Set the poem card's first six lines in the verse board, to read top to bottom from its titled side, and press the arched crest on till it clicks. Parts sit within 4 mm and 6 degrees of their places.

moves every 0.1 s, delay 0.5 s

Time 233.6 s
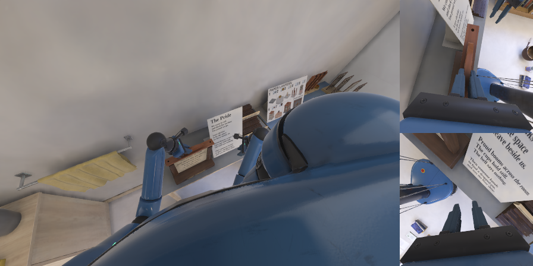C558 R563691336481598504519500598028e540650263 L487661327547585524545500411014e449647242

L500505500
L500503500
hold
hold
L500505500
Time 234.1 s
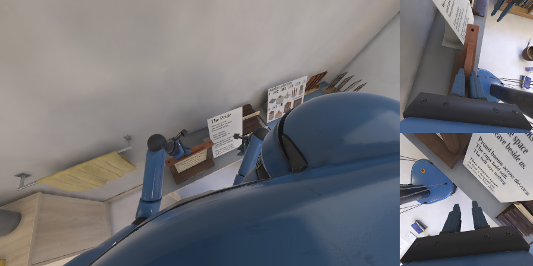C558 R563691336481598504519500598028e540650263 L486665327548584524545500411014e449648240

L500508500
L499512500
L499515500
L499517500
L499518499
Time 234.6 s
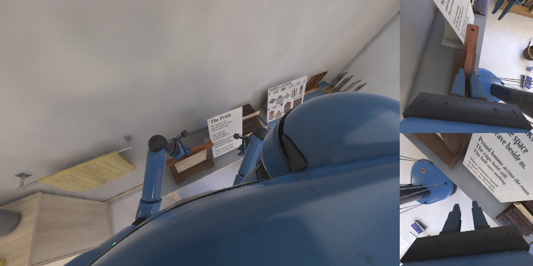C558 R563691336481598504519500598028e540650263 L486666327548585524545500411014e449648240

hold
L499516500
L499512499
L499506499
L499502499
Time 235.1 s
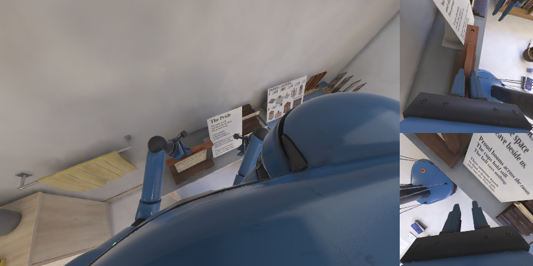C558 R563691337481598504519499598028e539650264 L486667328549583526545501411014e448648240

L499498499
L499496500
L499494500
hold
hold
L499496500
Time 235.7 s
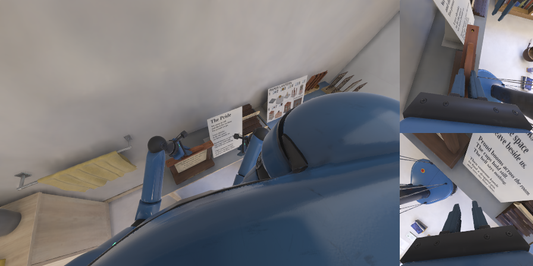C558 R563691336481598504519500598028e540650263 L486667327549584525545500411014e449648239

L499498500500499501519
hold
hold
L499500499
hold
hold
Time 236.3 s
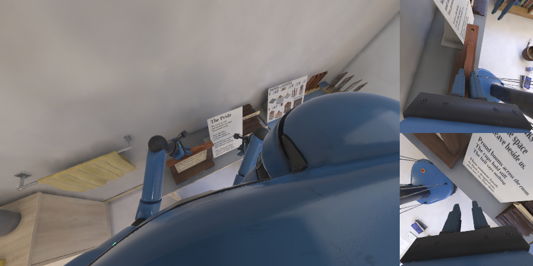C558 R563691336481598504519500598028e540650263 L487667327548584524545500411014e449648239

L500500499500500500528
L500495499
L500488499
L500480499
L501473498502500501500
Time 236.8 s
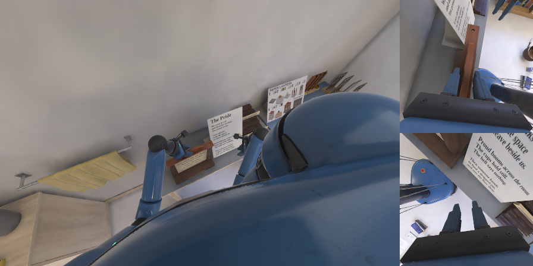C558 R563691336481598504519500598028e540650263 L486667327547585524546500411033e449648240

L504467492506500503500
L507463486511500506500
L508462483513501507500
L508465483512501506500
L506473487509500505500
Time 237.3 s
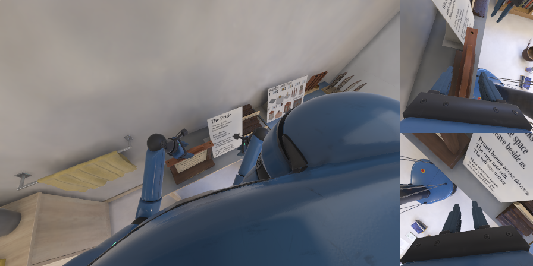C558 R563691336481598504519500598028e540650263 L486660327547585525546500411061e450647242

L504482492507500503500
L502489496504500502500
L501495498
hold
L500499500
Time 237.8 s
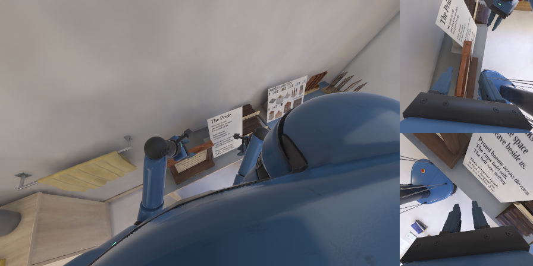C558 R563691336481598504519500598028e540650264 L490641319539582542544523413061e452648239

hold
hold
hold
hold
hold
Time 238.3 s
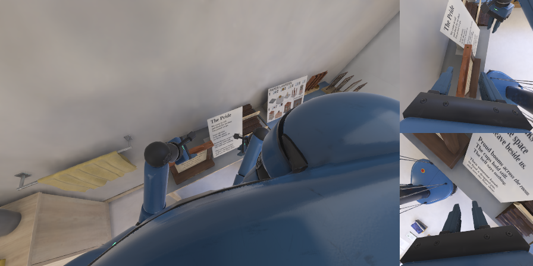C558 R563691336481598504519500598028e540650263 L491636317536581546544529415061e453648239

hold
hold
hold
hold
hold
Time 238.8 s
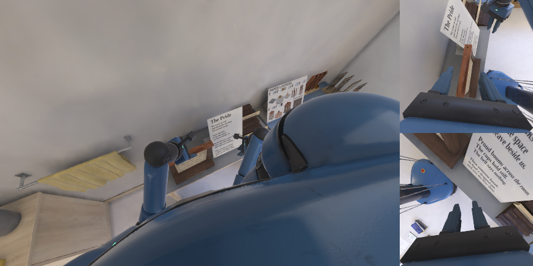C558 R563691336481598504519500598028e540650263 L491636317536581546544529415061e453648239

hold
hold
hold
hold
hold
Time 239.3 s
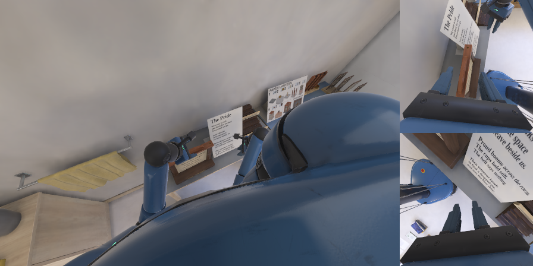C558 R563691336481598504519500598028e540650263 L491636317536581546544529415061e453648239

done
